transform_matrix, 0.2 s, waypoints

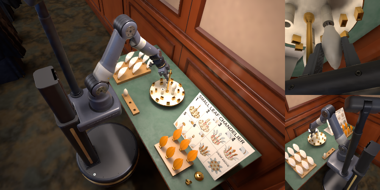R 570 -19 139, 39 -29 -88, 61 79 1, 34. Base. Camera -55 -752 1096, 31 55 -78, 88 -48 1
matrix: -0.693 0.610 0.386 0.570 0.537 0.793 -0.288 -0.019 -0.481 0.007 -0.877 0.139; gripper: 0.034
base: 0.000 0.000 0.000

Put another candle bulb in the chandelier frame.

matrix: -0.692 0.612 0.383 0.569 0.540 0.790 -0.289 -0.019 -0.479 0.007 -0.878 0.132; gripper: 0.020
